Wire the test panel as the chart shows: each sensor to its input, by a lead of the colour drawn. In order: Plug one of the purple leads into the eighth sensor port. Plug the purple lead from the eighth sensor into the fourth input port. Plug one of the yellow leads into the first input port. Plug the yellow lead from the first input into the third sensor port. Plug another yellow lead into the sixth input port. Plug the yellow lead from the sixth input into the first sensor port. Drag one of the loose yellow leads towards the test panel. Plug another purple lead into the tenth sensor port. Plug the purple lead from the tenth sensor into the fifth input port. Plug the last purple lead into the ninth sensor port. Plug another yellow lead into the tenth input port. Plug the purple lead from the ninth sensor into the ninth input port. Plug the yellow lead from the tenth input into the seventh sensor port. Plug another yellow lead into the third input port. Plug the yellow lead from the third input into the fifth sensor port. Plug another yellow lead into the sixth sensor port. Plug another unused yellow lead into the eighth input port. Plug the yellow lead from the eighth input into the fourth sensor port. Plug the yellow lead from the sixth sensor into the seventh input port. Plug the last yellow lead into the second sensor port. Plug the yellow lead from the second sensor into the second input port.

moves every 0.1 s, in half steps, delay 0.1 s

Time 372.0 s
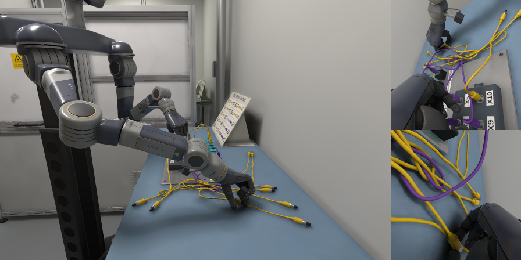C514 R533596398537587467567500574004t517534607i518561608m506544574r490540566l479539560e427525381 L476570478511599502445504583010t515471625i515435626m506457574r490460566l479461559e404564532

Rt501505498i501495497m500500498r500500498l500501498
Rt501509497i502493496m500500497r500500497l501500497
Rt501507497m500500497r500500497l501501497 L499498501
Rt501505498i501494497m500500497r500500497l501501497
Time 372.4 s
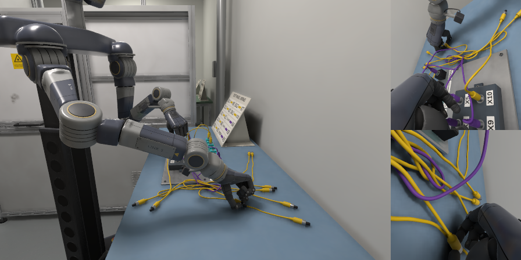C514 R533596398537587467567500574002t518533606i519558608m506544572r490540564l479539558e427525381 L476570478510599502445504583010t515471625i515435626m506457574r490460566l479461560e404564532

Rt501506498i500493496m500500497r500500497
Rt501505499i500493497m500500497r500500497l500500498
R499496501t500503499i500496498m500500497r500500497l500500498
R499490501m500500497l500500498
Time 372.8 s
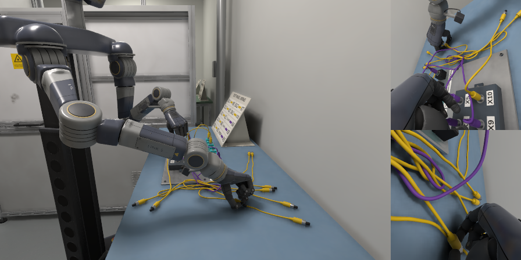C514 R533596398537587467567500574002t518534606i518558608m506544568r490540561l479540555e427525381 L476570478511599502445504583010t515471625i515435626m506457574r490460566l479461560e404564532

R499480501i501495498m500500497r500501498l500501498
R499468501m500501498
R499462501r500502499
R497462500
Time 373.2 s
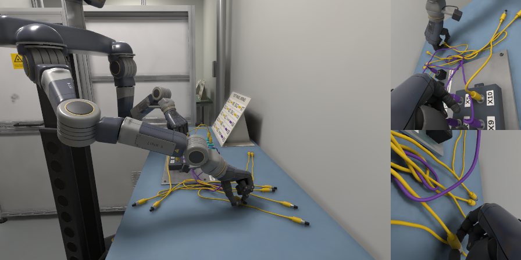C514 R533592398537587467567500574002t517534606i518558609m506544565r490541558l478541552e426523380 L476570478510599502445504583010t515471625i515435626m506457574r490460566l479461560e404564532

R497470500
hold
hold
hold
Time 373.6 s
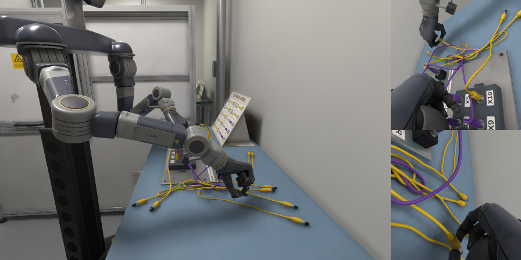C514 R533587398537587467567500574003t517534606i519558609m506545564r490542558l478541552e426520377 L476570478511599502445504583010t515471625i515435626m506457574r490460566l479461560e404564532

R497498503
hold
hold
hold
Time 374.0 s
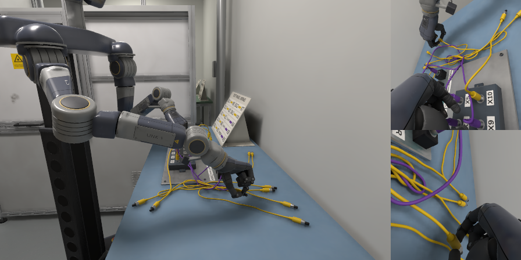C514 R533587398537587467567500574003t517534606i519558609m506545564r490542558l478541552e426520377 L476570478511599502445504583010t515471625i515435626m506457574r490460566l479461560e404564532

hold
hold
hold
hold
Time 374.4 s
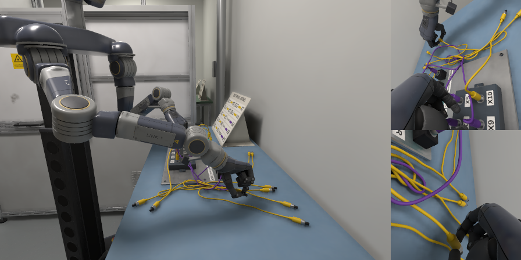C514 R533587398537587467567500574003t517534606i519558609m506545564r490542558l478541552e426520377 L476570478511599502445504583010t515471625i515435626m506457574r490460566l479461560e404564532

hold
hold
R497496503 L499498501
R497484503t501505498i501493496 L501488499t500502500i500499500
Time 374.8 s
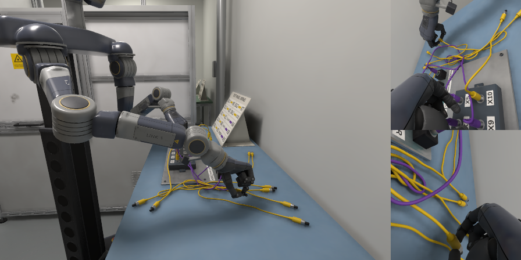C514 R533587398537587467567500574003t517534606i519558609m506545564r490542558l478541552e426520377 L476570478511599502445504583010t515471625i515435626m506457574r490460566l479461560e404564532

R496468507501500499500t501506498m500500499r499500499e499482489 L504474493503504497500
R490450518513502501500r499501499l500501499e492480482 L509460481508514488500i500499500
R482440532527504503500e485488481 L512452471513524479500
R476438543543504503500m500500499r500501499 L515452465514532472500
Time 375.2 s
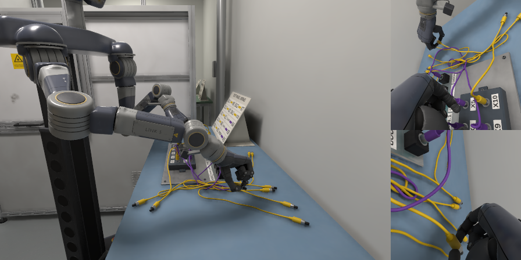C514 R532580400537588470567497574002t518534606i518558608m506545564r490542557l478541552e425517375 L477565476515599504449504586012t515473625i515434626m506457574r490460566l479461560e409564529

R471446551555504504500t501508496i502491495 L516454464515538468500
R467454556562504502500t501509496i502490495 L518456465515540462500
R467462559565504499500t501511495i502489494 L521460465512540460500
R465468560564506498500t501512495i502488493e457566518 L521464465507542458500
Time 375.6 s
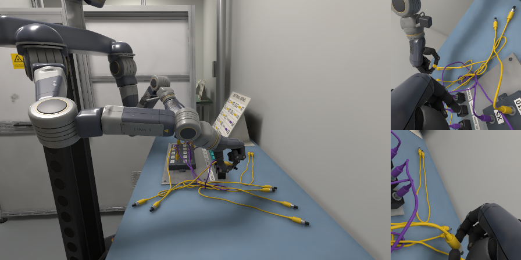C514 R526569412535594505570471565002t518534606i519558608m506545563r490543556l478542551e417523372 L482554468540591508475503597012t515473625i515434626m506457574r490460566l479461560e419563524

R464474562562506496500t502513494i503487492e455568527 L522466466505542459500
R463478566560504492500t502513493i503486491e452578543 L524470467502540459500
R460482572556504491500e452580557 L525476469498540460500
R462486573545504492500r500500499e455570559 L527482470495536463500
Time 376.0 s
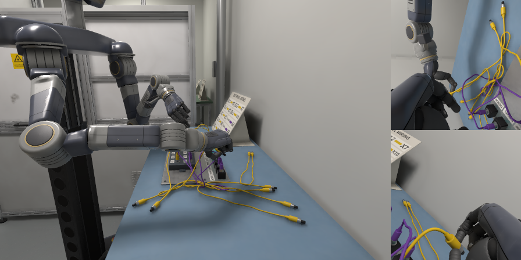C514 R519562427539580546570442542001t517535606i518557609m506545563r490543556l478542551e406539378 L489546459567574495507501600012t515473625i515434626m506457575r490460566l479461560e421562523

R465488570536504492500t502511495i503488493e461556556 L530488473492530469500
R468492563522502496500t501507497i501491495m500501499l500500499 L528498474494524479500
R474494554510500498500t501505498i497493496 L528506477496514486500
R480496541t503505498 L522512485498506493500
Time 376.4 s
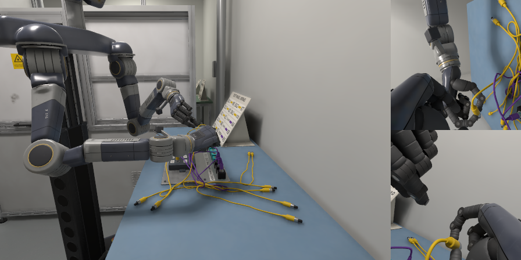C514 R512559442544562564567429522000t516535605i525556609m506545563r490543556l478542551e397551390 L496543452578557475530500595012t515473625i515434626m506457575r490460566l479461560e422562524

R486498525 L511514494
R492498512m500500501 L503508500
R495498506
hold
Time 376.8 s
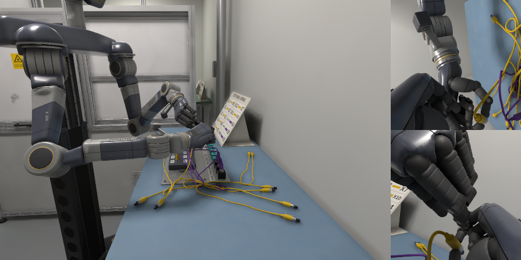C514 R509559448545561565567429521002t517534606i518558609m506546562r490543556l478542550e395553392 L499546449579555472533500594012t515473625i515434626m506457575r490460566l479461560e422562524

hold
hold
hold
R499500501
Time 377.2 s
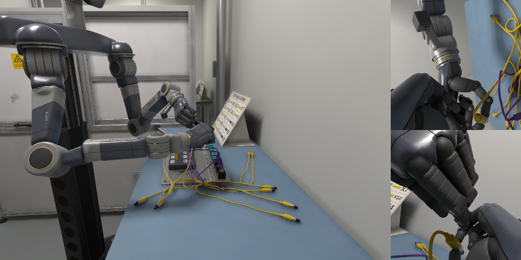C514 R509559448544561565567429521002t517534606i518558609m506546563r490543556l478542550e395553392 L499546449579555472533500594012t515473625i515434626m506457575r490460566l479461560e422562524

hold
R497500500
hold
hold
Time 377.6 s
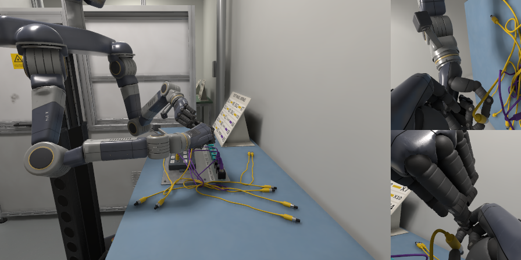C514 R509559448544561565567429521003t518534606i518558609m506546563r490543556l478542550e395553392 L499546449579555472533500594012t515473625i515434626m506457575r490460566l479461560e422562524

hold
hold
hold
hold
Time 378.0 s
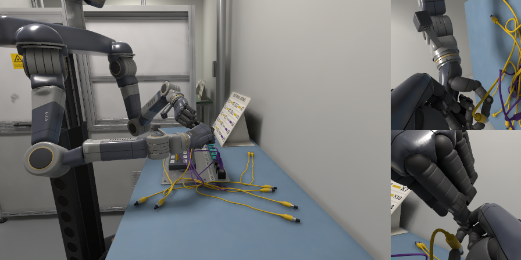C514 R509559448544561565567429521003t518534606i518558609m506546563r490543556l478542550e395553392 L499546449579555472533500594012t515473625i515434626m506457575r490460566l479461560e422562524

hold
hold
hold
L501508501496506499500
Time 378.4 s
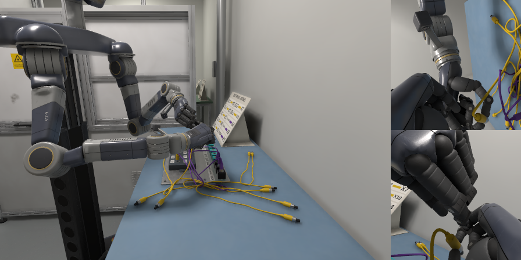C514 R509559448544561565567429521003t518534606i518558609m506546563r490543556l478542550e395553392 L499546449579555472533500594012t515473625i515434626m506457575r490460566l479461560e422562524

L504518504493510496500
L510526504493506496500
L513526498
L511524496500500500500
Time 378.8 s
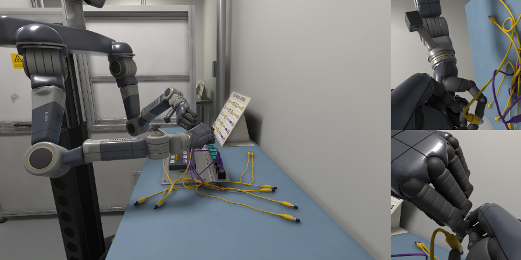C514 R509559448544561565567429521003t518534606i518558609m506546563r490543556l478542550e395553392 L501550449579552467537503593012t515473625i515434626m506457575r490460566l479461560e420563526

L507518495
L504512498
L501506499
hold
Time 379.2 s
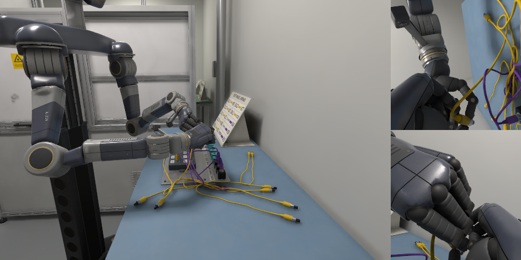C514 R509559448544561565567429521003t518534606i518558609m506546563r490543556l478542550e395553392 L503554448578552467537503593012t515473625i515434626m506457575r490460566l479461560e419563526

hold
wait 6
L497500503t500494500i500505500
L499500504
Lt500494500i500506500
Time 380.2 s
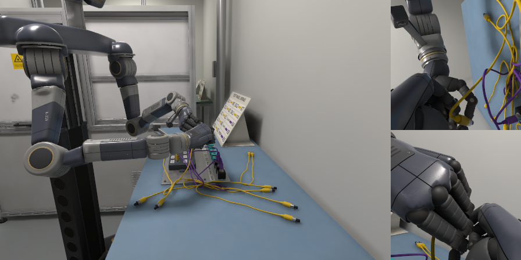C514 R509559448544561565567429521003t518534606i518558609m506546563r490543556l478542550e395553392 L503554448578552467537503593008t515470625i515436626m506457574r490460566l479461560e419563526

Lt501495500i501506500
Lt500495500i501506500
Lt501495498i501506498
Lt501486495i502514494m500500497r500500498l500500498
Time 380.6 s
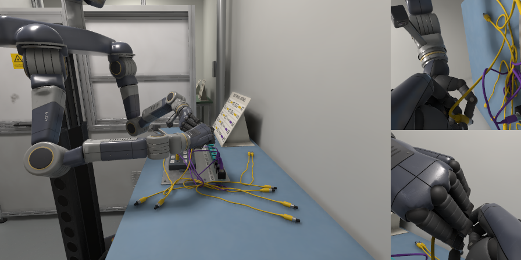C514 R509559448544561565567429521003t518534606i518558609m506546563r490543556l478542550e395553392 L503554448578552467537503593003t515466625i516440626m506457574r490460566l479461560e419563526

Lt502477490i504523489r500500497
Lt503474489i505524489m500500497l501500497
Li504524489m500500497r500500497
R499498501 Lm500500497r500500497l501500498
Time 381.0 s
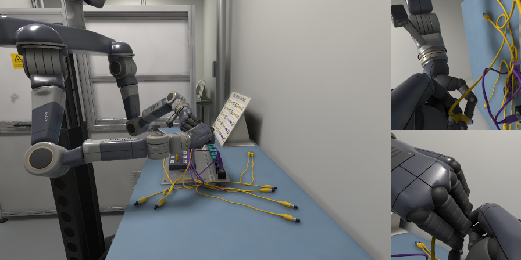C514 R509559448544561565567429521003t518534606i518558609m506546563r490543556l478542550e395553392 L503554448579552467537503593000t515464624i516442625m506457571r490460563l479461557e419563526

Lm500500497r500500497l500500498
Lt503478491i504522490m500500497r500500497l500500498
Lt502483494i503517493m500500497r500500497l500500498
Lt502487496i502514495m500500497l500499498
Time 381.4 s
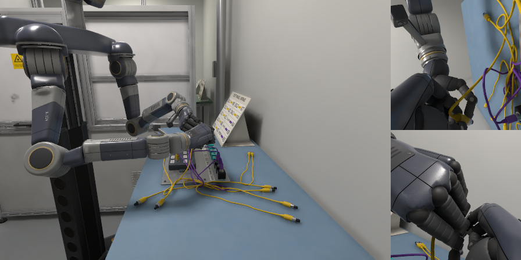C514 R509559448545561565567429521003t518534606i518558609m506546563r490543556l478542550e395553392 L503554448579552467537503593000t515464624i517442625m506456567r491460560l479461554e419563526

Lm500500497r499499498l500499498
Lt502486495m500500497
Lt502485495m500499498l500499499
Li502515495r500499499l500499499
Li502516494
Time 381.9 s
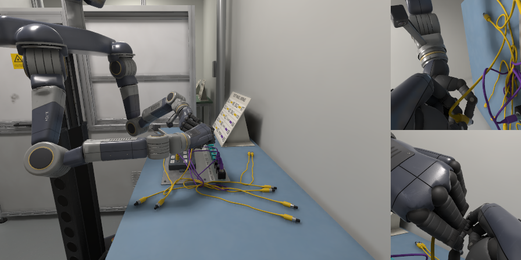C514 R509559448545561565567429521003t518534606i518558609m506546563r490543556l478542550e395553392 L503554448579552467537503593002t515465624i517442626m506455563r490459557l479459552e419563526

Rt500506498 Lt502484495r500499499
Lt502483494r500498499
Li503517493
Lt503482494
Li502518493
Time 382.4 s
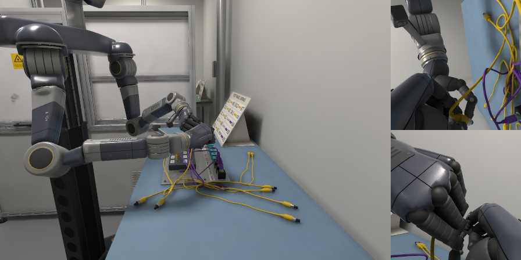C514 R509559448544561565567429521003t517534606i518558609m506546563r490543556l478542550e395553392 L503554448578552467537503593001t515465624i517442626m506455563r490457556l478459551e419563526

Lt503481493
hold
Li504519493
Lt502488496i502511496m500499499
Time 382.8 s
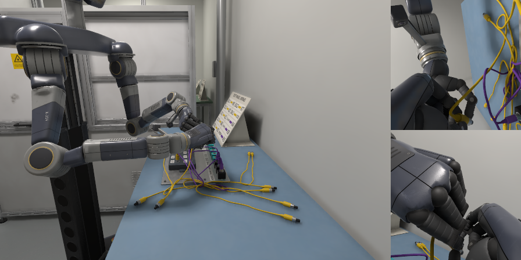C514 R509559448544561565567429521003t517534606i518558609m506546563r490543556l478542550e395553392 L503554448579552467537503593001t515465624i516442625m506455563r490457556l478459551e419563526

Lt502489497
Lt502489496i500512495
Lt502488496
hold
